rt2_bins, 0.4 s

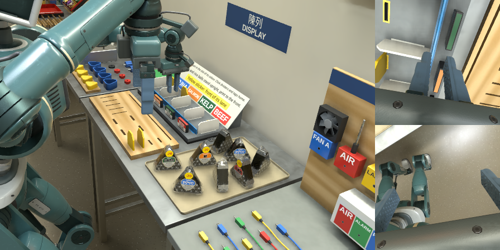R 324 -331 412, 0 0 -100, 0 -100 0, 110. L 533 292 125, 1 1 -100, -96 -26 -1, 18. Base. Camera 229 -979 725, 24 83 -50, 97 -25 7

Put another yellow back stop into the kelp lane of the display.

0 128 128 128 128 128 128 0 76 57 124 128 128 128 213 128 128 128
